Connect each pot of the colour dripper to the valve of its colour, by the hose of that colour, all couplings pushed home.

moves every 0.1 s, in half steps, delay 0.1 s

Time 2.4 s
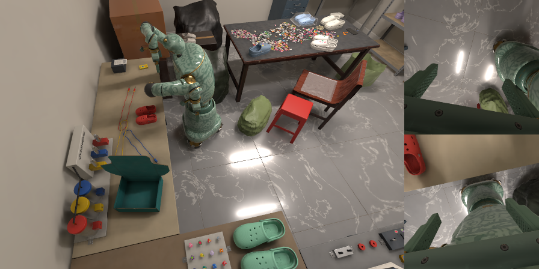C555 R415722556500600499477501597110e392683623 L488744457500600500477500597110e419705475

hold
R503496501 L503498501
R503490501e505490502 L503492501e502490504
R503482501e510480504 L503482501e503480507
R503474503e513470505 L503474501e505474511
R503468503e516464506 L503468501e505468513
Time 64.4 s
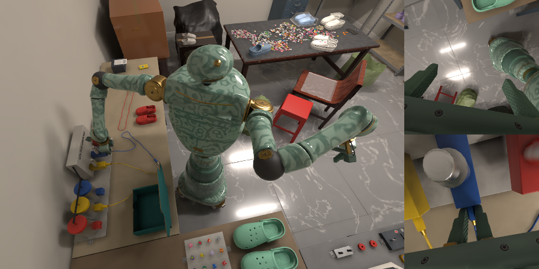C555 R346772399487599497480500598019e369662443 L611664336501600500405500532110e547630310

R500498500
R498494501
R508478503500498500500
R520458502500494500500
R539444501500478500500
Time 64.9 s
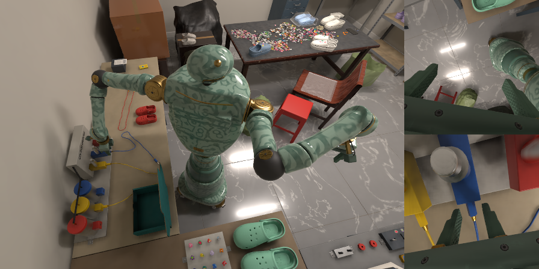C555 R348767399487599497478500597035e370658445 L612664336501600500405500532110e547630310

R556442499500458500500
R568458496499442498500e508458520
R570476492499432498500
R573488489499430498500
R576492490499428498500
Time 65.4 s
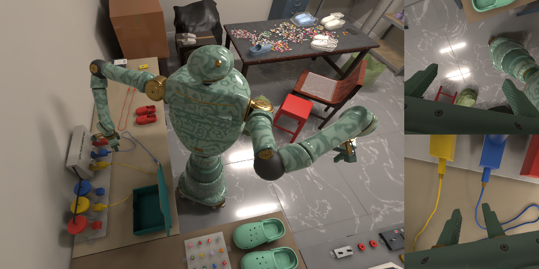C555 R366757397490599491431500573035e371648449 L612664337501600500405500532110e547630310

R577496488499428498500
R575498488499428498500
R576500490499430498500
R576500490499430498500
R577504492499428498500
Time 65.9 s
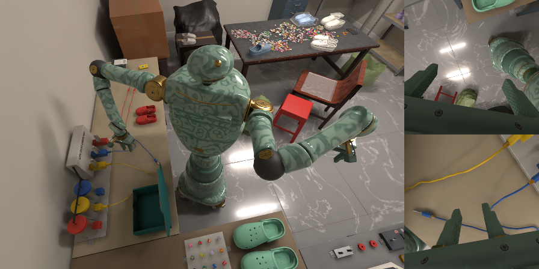C555 R386757394498599486401500514035e371650448 L612664336500600500405500532110e547630310

R579506493500428500500
R583510496500428500500
R586512499499430498500
R586518503501434497500
R578522506502440499500
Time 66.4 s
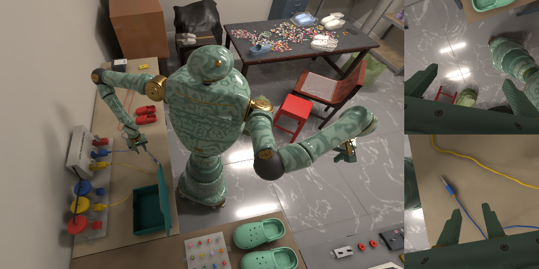C555 R409760393507599489414500450035e369662444 L612664336500600500405500532110e547630310

R557526507500458500500
R530526505500478500500
R512516504
hold
R500500500
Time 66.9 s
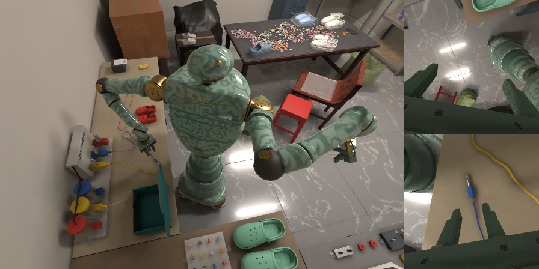C555 R417765394509599491426500433035e370671442 L612664336500600500405500532110e547630310

hold
R499502498
R503516497
R507536495
R510562492497500499500
R512578488
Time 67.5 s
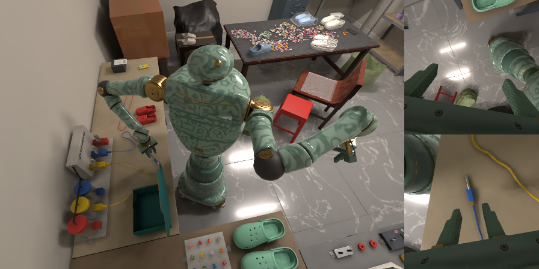C555 R418773392509599490426500433035e372678441 L612664336500600500405500532110e547630310

R511574491e516556480
R507558495
R504536498
R503518501
hold
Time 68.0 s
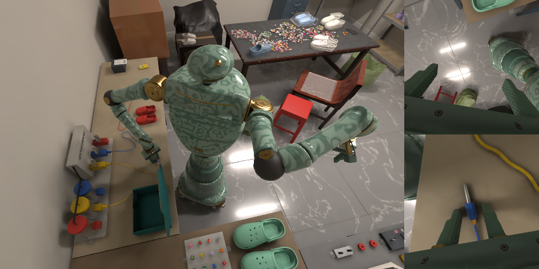C555 R419787391510599489426500433035e375688437 L612664336500600500405500532110e547630310

hold
hold
R500500500500500500465
hold
hold
R501500502
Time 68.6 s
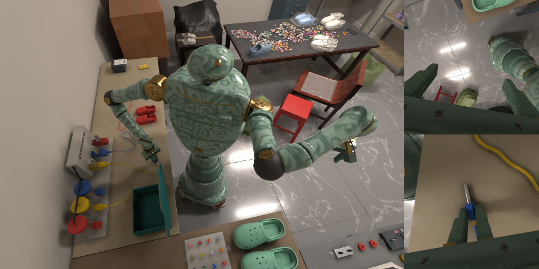C555 R419787391509599489426500433013e375688437 L612664336500600500405500532110e547630310

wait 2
R500488500
R500470500
R496446495500506500500
R489428489500514500500
R479422476500526500500
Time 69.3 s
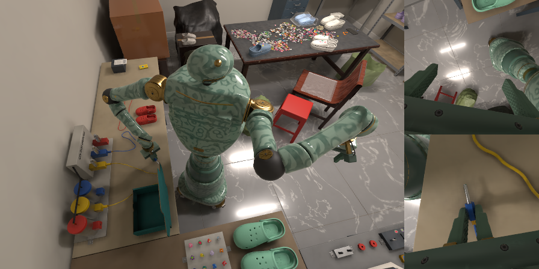C555 R419778390509599489424500436013e372681439 L612664336500600500405500532110e547630310

R468426464500538500500
R453444448500554500500
R444462439500564500500
R439472432500570500500
R437478431501572502500
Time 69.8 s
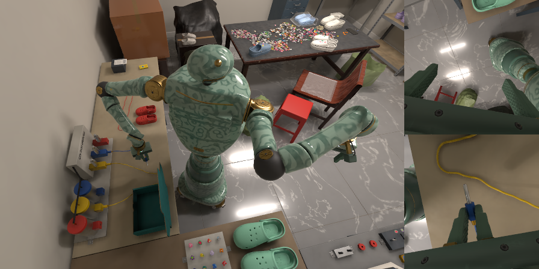C555 R407763378504599486403500476013e370674438 L612664336500600500405500532110e547630310

R437482431501572502500
R439482432501570502500
R440486434501570502500
R440490434499572503500
R442498433499572503500
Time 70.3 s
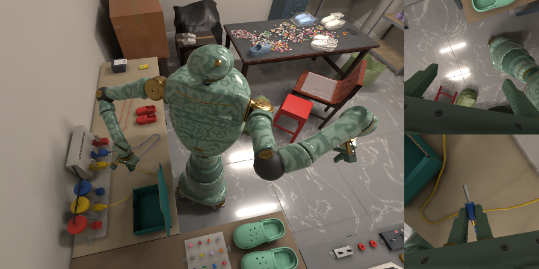C555 R390759360494599488409500542013e370680429 L612664336500600500405500532110e547630310

R444504432499572503500
R448512433499570503500
R452518437499568503500
R462526444499562503500
R471532451499552503500
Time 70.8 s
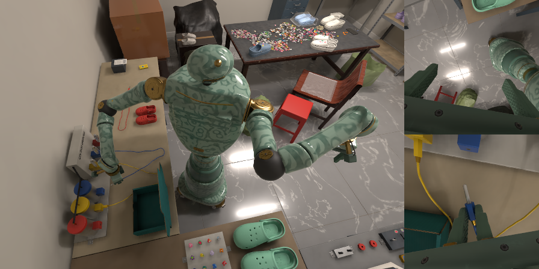C555 R376761343488599494454500589013e375690414 L612664336500600500405500532110e547630310

R481536465499538503500
R488536477498526501500
R494530490498514501500
R497520497500506500500
R498510501
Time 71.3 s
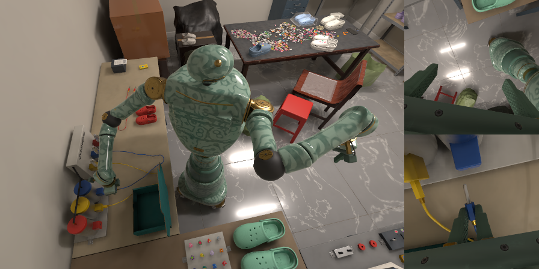C555 R372770335486599497480500598013e379696406 L612664336500600500405500532110e547630310

hold
hold
hold
R492502506
R483504511
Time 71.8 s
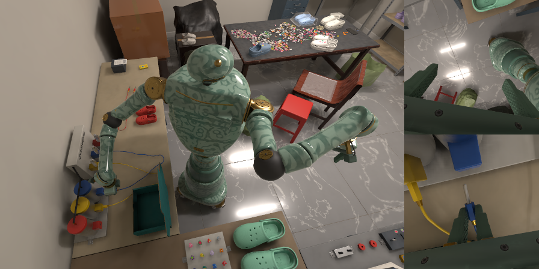C555 R371771336486599497480500598013e379696406 L612664336500600500405500532110e547630310

R476504510
R472502505
R477500501
R482500499
hold
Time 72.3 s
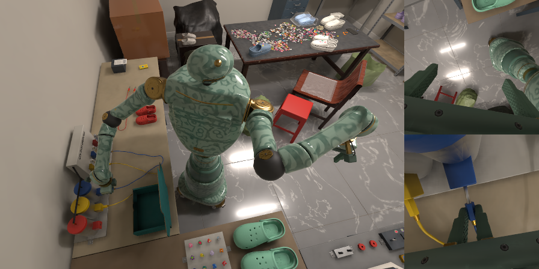C555 R366772337487599497480500598014e379695407 L612664337500600500405500532110e547630310

R493500499
hold
R500500500
R498500501
R488498498
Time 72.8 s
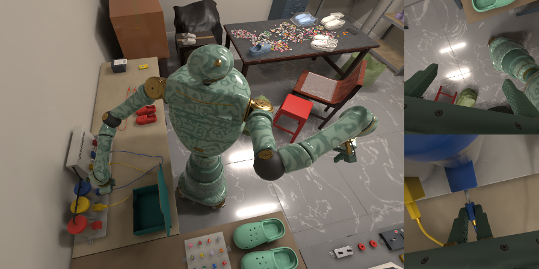C555 R364772337486599497480500598013e379695406 L612664336500600500405500532110e547630310

R480498498
R476498495499500503500
R472498494
R472498494500500504500
R467498494
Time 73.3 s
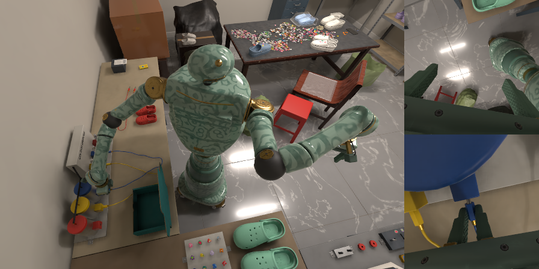C555 R361772336487599498480500598013e379695405 L613664337500600500405500532110e547630310

R465498493
R467498494
R472498494
R472498494
R470498495
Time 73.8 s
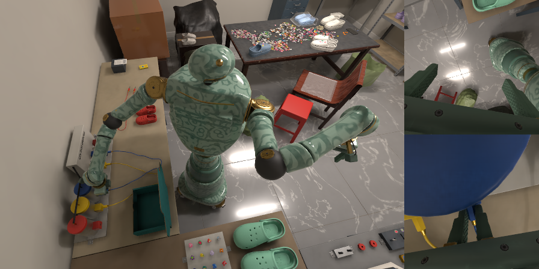C555 R359772336487599498480499598013e380695403 L613665337500600500405500532110e547630310

hold
hold
hold
R481498497
R491500499498500505500
R498500501
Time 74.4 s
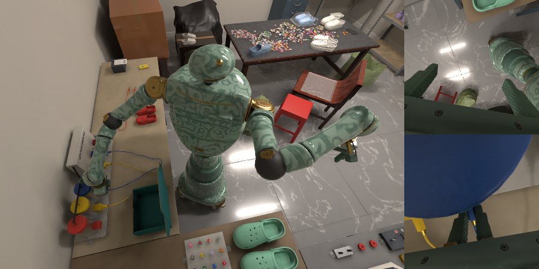C555 R359772336487599498480499598013e380695404 L612664337500600500405500532110e547630310

R505500502
R505500502499500503500
hold
hold
R503498501500500500511
R500498500500500500522
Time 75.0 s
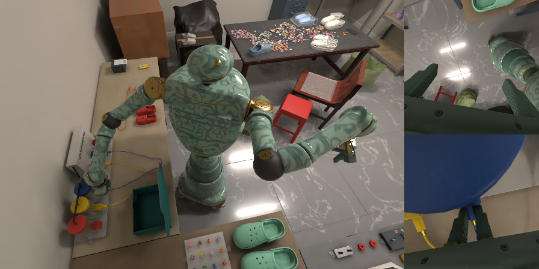C555 R359772336486599497480500598013e379695405 L611664336501600500405500532110e547630310

hold
R500498500
R505490502e493488503
R509478505500502500500
R512462512500504500500
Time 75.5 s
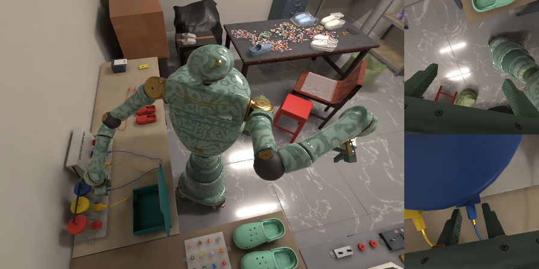C555 R359770336486599497480500598035e378693405 L612664336500600500405500532110e547630310

R511454521500506500500
R505452537500512500500
R498456553502516499500
R490466560501520497500
R485476558499520498500
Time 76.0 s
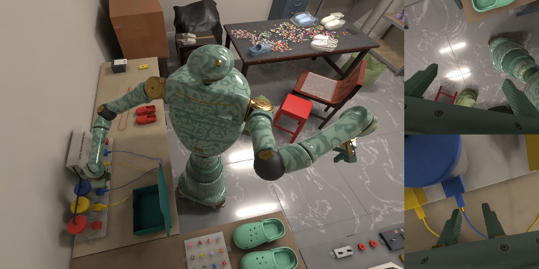C555 R361759345485599499490500599035e372685417 L612664336500600500405500532110e547630310

R486486545500514500500
R493492529502508499500
R496496512
R500500504500502500500
hold
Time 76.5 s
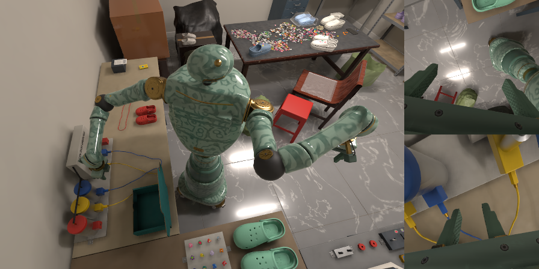C555 R359756353486599500499500600035e371681422 L612664336500600500405500532110e547630310

hold
R498498501
B497497494
B492492483
B486486470
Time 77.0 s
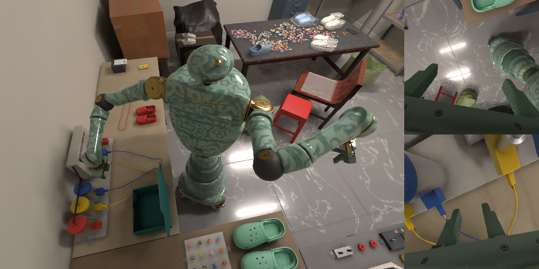C555 R357756358485599500502500600035e370681427 L610665335500600501406500534110e544630311

B480481459
B475477449
B471474442
B469472436
B467470433
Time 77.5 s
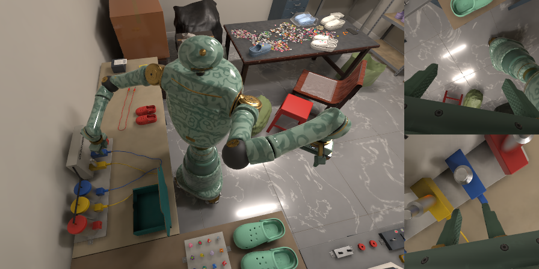C555 R342756406486599503521500598035e369681471 L586664334501600500414500551110e517630323

B467470433
B468471435
B470473439
B473475445
B478479455
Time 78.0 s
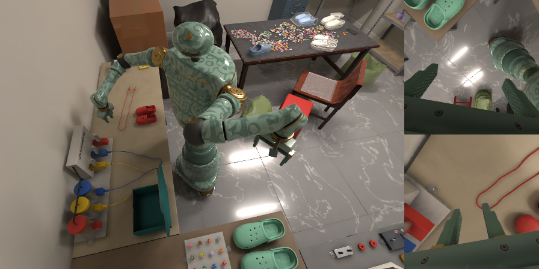C555 R337756465487599506543500590035e379681522 L558664339501600500429500570110e488630344

B483484465
B489490477
B495495489
hold
hold
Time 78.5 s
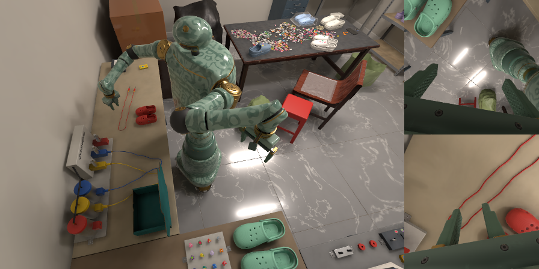C555 R339756484487599507550500587035e384681538 L549664342501600500434500575110e480630352

hold
R501500502
hold
hold
hold
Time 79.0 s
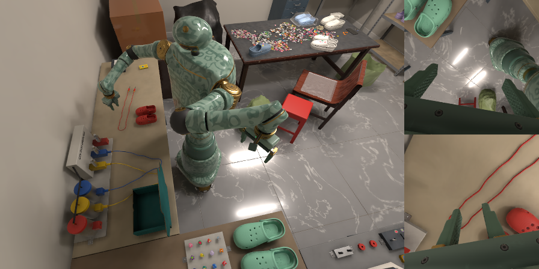C555 R339756484487599507550500587035e384681537 L549664342501600500434500575110e480630352

R502502514500506500500
R506504534500514500500
R511508563500526500500
R515510589500538500500
R518514612500546500500
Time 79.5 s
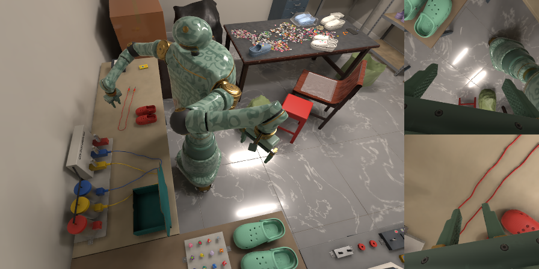C555 R341758496489599509565500576035e387676545 L549664342501600500434500575110e480630352

R521516623500550500500
R523516629500550500500
R521516630500550500500
R521518630502550499500
R522520625502550499500
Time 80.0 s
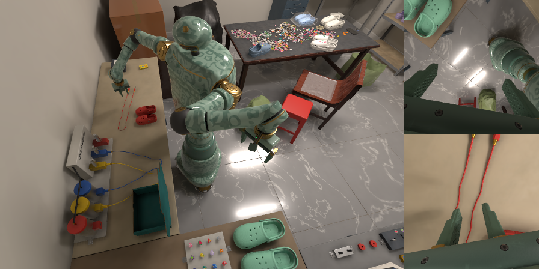C555 R347763530494599513592500539035e393661556 L549664342501600500434500575110e480630352

R521524619500548500500
R520528611500546500500
R515534589502536499500
R511536563502526499500
R507530534500516500500
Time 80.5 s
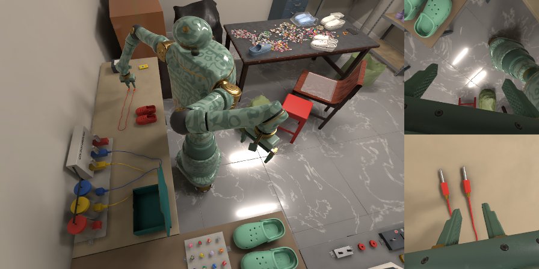C555 R351771556500599514600500502035e395660557 L549664342501600500434500575110e480630352

R504520514
R502510504
hold
hold
hold
R493518509
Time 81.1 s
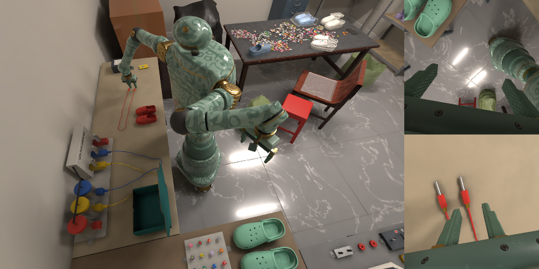C555 R352774558500599514600500500035e394662557 L549664342501600500434500575110e480630352

R488540518
R488552518
R490552513
R494538507
R499520503
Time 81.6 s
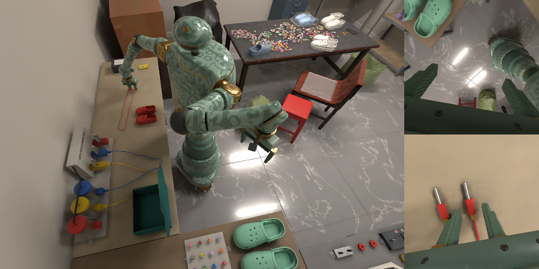C555 R349785562500599514600500499035e394676553 L549664342501600500434500575110e480630352

R501508502
hold
hold
hold
R500506500501500497465
